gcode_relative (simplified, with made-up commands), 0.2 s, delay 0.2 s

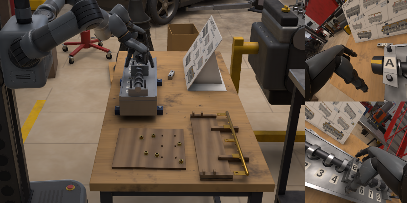R 525 29 166, -1 0 -100, 98 -21 -1, 70, tips 17 -12 122, 29 105 123, 6 44 73, -13 40 65. L 540 340 145, -1 0 -100, -83 -56 0, 69, tips 17 13 122, 29 -101 125, 6 -44 75, -13 -40 66. Base. Camera 416 -1727 865, 9 89 -45, 100 -9 0

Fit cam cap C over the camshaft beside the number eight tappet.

T1 G91 G1 X3.0 Y-13.0 Z24.0 A0.0 B0.0 C0.0 S71.0
T1 M100 (ring) 0.1 0.0 1.2
T2 G91 G1 X4.8 Y-1.8 Z30.3 A-0.1 B0.0 C5.9 S68.7
